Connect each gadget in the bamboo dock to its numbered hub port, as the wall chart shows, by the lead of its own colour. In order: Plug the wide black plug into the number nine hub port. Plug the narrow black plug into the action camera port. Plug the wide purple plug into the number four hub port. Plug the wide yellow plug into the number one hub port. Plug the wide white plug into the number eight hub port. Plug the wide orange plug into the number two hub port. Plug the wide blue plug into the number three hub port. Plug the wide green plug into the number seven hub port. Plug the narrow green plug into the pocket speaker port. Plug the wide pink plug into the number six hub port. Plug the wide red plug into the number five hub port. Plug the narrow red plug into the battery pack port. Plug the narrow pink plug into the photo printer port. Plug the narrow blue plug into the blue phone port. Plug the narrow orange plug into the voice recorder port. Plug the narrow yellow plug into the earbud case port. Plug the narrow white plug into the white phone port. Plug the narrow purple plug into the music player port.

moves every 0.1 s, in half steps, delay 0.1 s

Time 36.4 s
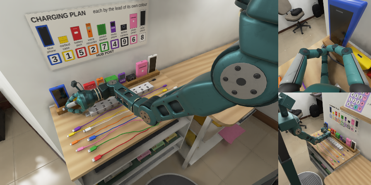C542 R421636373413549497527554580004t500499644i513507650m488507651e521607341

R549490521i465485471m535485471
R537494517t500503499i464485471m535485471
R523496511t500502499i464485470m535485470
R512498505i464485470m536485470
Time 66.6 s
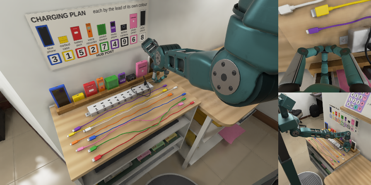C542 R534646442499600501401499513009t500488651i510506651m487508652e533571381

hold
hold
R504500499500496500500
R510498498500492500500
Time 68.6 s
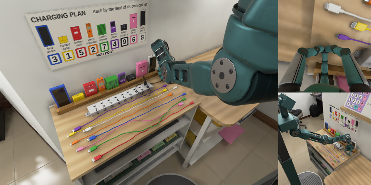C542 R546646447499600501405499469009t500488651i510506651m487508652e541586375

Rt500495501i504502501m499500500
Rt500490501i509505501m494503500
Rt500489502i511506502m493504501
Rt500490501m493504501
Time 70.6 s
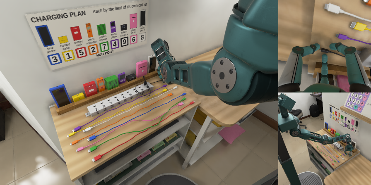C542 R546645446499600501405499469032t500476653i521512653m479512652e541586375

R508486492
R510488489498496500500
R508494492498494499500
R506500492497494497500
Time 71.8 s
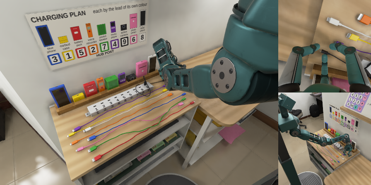C542 R549643442503600498409502459033t500476653i521512653m479512652e542591371

R505506495
R503506495
R501504496
hold
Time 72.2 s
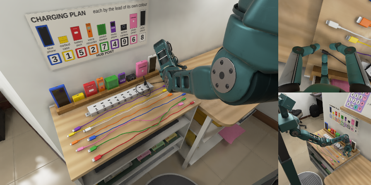C542 R550644441503600498409502459032t500476653i521512653m479512652e543593370

R500498500500498500500
R500496502
R500492502
R500486500
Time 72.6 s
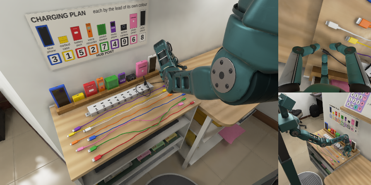C542 R550644441503600498409501458032t500476653i521512653m479512652e543593370

R500482500
R500486500
R500490500
R500494500
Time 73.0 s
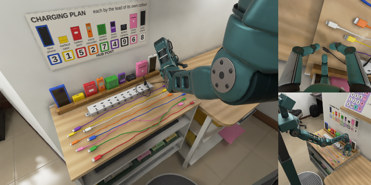C542 R550641441503600498409502459032t500476653i521512653m479512652e543593370

hold
hold
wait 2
R502502493
R507506486
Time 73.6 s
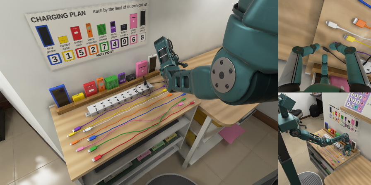C542 R550640441503600498409502458032t500476653i521512653m479512652e543593370

R507508486
R504510491
R503510495
R501508498
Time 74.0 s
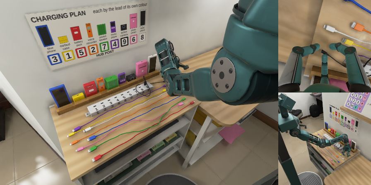C542 R552642438503600498409501458032t500476653i521512653m479512652e544595368

R500506500
hold
R499504502
R498504507
R496504509
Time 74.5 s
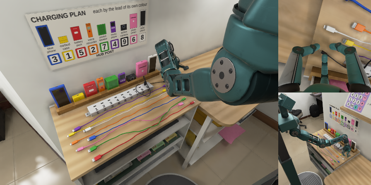C542 R552643438502600498409501458032t500476653i521512653m480512652e544596368

R497502511
R497504511m497502502
R496506509
R498506507
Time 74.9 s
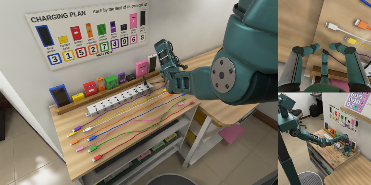C542 R551643441502600498409501459031t500476653i521512653m481511651e543593370

R498508507m496502503
hold
R499504502m499501501
Rm501499499
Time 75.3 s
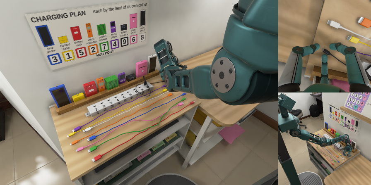C542 R551644442502600498409501459033t500476653i521512653m478513654e543592371

R500500500
hold
hold
R498500499500510500500t500502499i498499499m503498499
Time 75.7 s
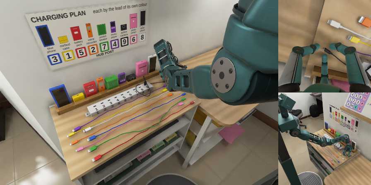C542 R551644442503600498409501459032t500476653i521512653m479512653e543592371

R495500497500522498500t500504498i495497498m505497498
R493498498498528499500t500502499i498499499m502499499
R494498500498530499500t500503499i497498499m503498498
R493502498500532498500m502499499
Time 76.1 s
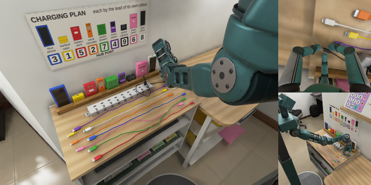C542 R549644442503600497403502474026t500478651i518511651m482510652e542589373

R493504496500532500500
R493504498500528500500
R496502499500524500500t500498502i502501502m498501502
R496502499498518500500t500500501i499499500m501500500
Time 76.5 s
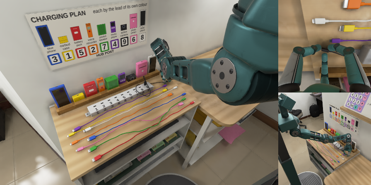C542 R548645441503600496400502496022t500480651i517510651m484509651e540582378

R498502499498510499500t500501500i498499500
R500500498500504498500t500499500i501501500m498501501
Ri502501501
hold
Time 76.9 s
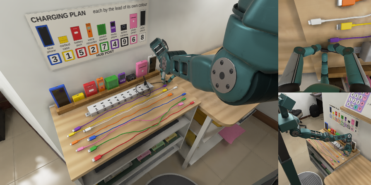C542 R548645441503600495400503503024t500479652i517510652m483510652e540577380

R500500500
hold
Rt500502500i498499500m503499500
R499500502t500505500i496497500m504497500
hold
Rt500505500i495497500m505497500
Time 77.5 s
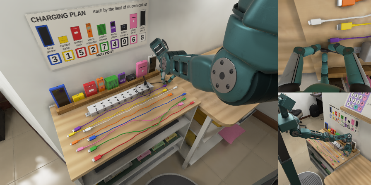C542 R548645441503600495400503503023t500480652i517510653m483510653e540577380

Rt500505500i495497500m505497500
Rt500501500i498499499m502499499
Rt500504498i494496497m506496497
Ri496497497m505497497
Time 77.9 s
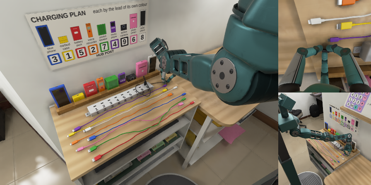C542 R547645441503600495400503503013t500485652i512507652m487507653e539576381

Rt500503499i497498499m504498498
Rt500503499m505497498
hold
hold
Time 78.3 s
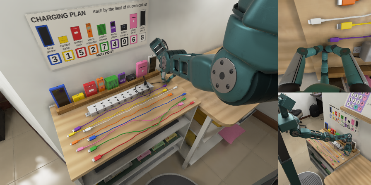C542 R547645441503600495400503503010t500486652i510506651m488507652e539576381

R499500504505496503500i497498498
R499500504512492505500m505497497
R501498504517488508500
R501498504519486510500t500503499m506496497
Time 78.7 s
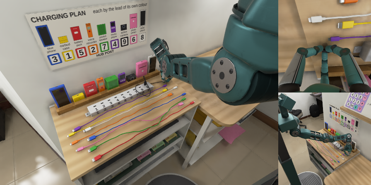C542 R547645442501600499400501500010t500486652i510506651m488507652e540582378

R500498506522484513500m506496497
R498498509524482514500m506496497
R499496511524480514500t500504498i497498498
R498498509522482515500m507495496
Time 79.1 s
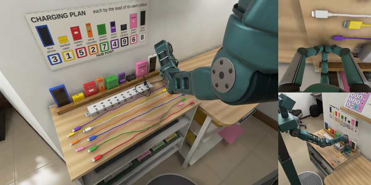C542 R547645444491598515401493487010t500486652i510506651m488507652e544595368

R500500508523482517500m507495496
R500500508523480517500
R500500506521482517500
R500502506521484519500
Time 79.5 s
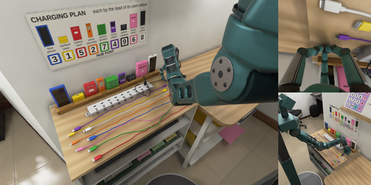C542 R546644446477593529405485471009t500487651i510506651m488507652e548603360

R501502504521490519500
R502504500520496520500
R501504496517498516500
R501504496514500513500
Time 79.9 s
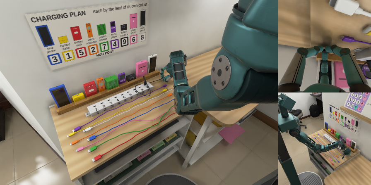C542 R546645447461583540411477461009t500487651i510506651m488507652e553609353

hold
hold
hold
Rt500503499i498499499m505496497
R502500500t500501500i499500500m502499499
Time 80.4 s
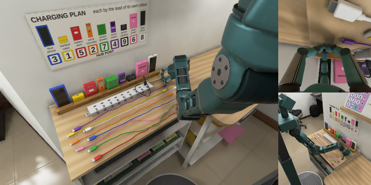C542 R546645447457578545412475459009t500487651i510506651m488507652e554611350

Rt500499500i501500500m499500500
Rt500499500i501501500m499501500
Rt500498500i502501500m499501500
Rt500497500i503501500m498501500
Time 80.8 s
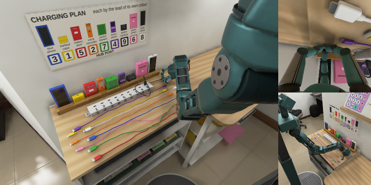C542 R546645447457578545412475459012t500486652i511506651m486508652e554611350

Rt500493500i506503500m495503500
Rt500492500i506504501
Rt500492501i506503501
Rt500493501
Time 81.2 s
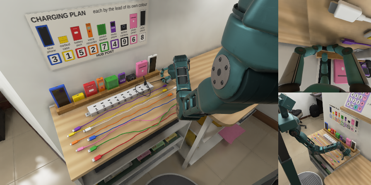C542 R546645447457578545412475459021t500481651i515509651m483510652e554611350

Rt500494501i504502501
R501502498i504502502
Rt500498502
R501502498t500501500i499499500m503498499
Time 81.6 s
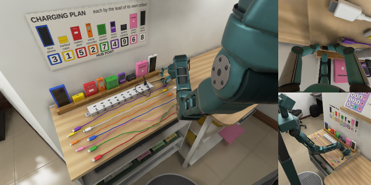C542 R546644447457578545412475459028t500475652i518510652m481511653e554611350

R501502498t500505499i494497498m507496497
R501502498t500505498
R501500498
Rt500499501i505503502m495503502
